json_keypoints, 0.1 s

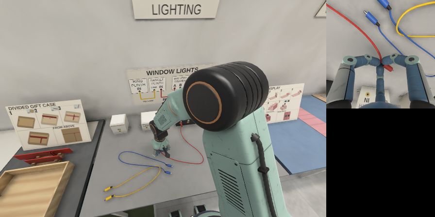R 370 164 54, 0 1 -100, 23 97 1, 7, tips 0 -10 131, 11 5 132, -11 5 132. Base. Head -9 43. Camera 54 196 705, 72 -12 -68, -16 -99 0
{"arm": {"points": [370.0, 162.4, 174.1, 367.3, 150.3, 53.9, 373.4, 176.8, 54.2], "thumb": [0.0, -10.1, 130.8], "index": [11.4, 5.2, 132.1], "middle": [-11.1, 5.0, 131.7]}, "base": [0.0, 0.0, 0.000], "head": [-0.163, 0.749]}

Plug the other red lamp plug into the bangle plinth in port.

{"arm": {"points": [396.9, 164.2, 177.2, 393.3, 157.4, 57.0, 402.6, 175.1, 57.4], "thumb": [0.0, -9.5, 130.4], "index": [6.9, 4.2, 130.2], "middle": [-7.1, 4.0, 129.7]}, "head": [-0.164, 0.748]}
